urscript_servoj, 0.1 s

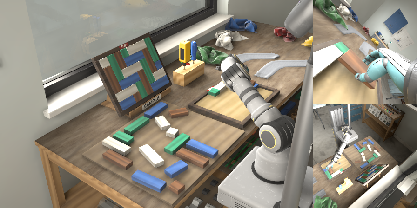R joints 17 62 -48 65 -1 30 59, 455 -502 69, 0 -26 -97, 1 -97 26, 36, tips 13 14 104, 17 63 105, 4 63 105. Torso joints 481. Base. Camera -294 1040 959, 55 -65 -52, -78 -63 -3
servoj([0.2989, 1.0831, -0.8387, 1.1303, -0.0259, 0.5218, 1.0247])
rq_move(140)
set_thumb([0.013, 0.014, 0.104])
set_index([0.017, 0.063, 0.105])
set_middle([0.004, 0.063, 0.105])
set_torso([0.481])
set_base([0.000, 0.000, 0.0000])

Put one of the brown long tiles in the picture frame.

servoj([0.3001, 1.0888, -0.8363, 1.1332, -0.0231, 0.5138, 1.0291])
rq_move(187)
set_thumb([0.013, 0.028, 0.102])
set_index([0.018, 0.054, 0.104])
set_middle([0.004, 0.059, 0.104])
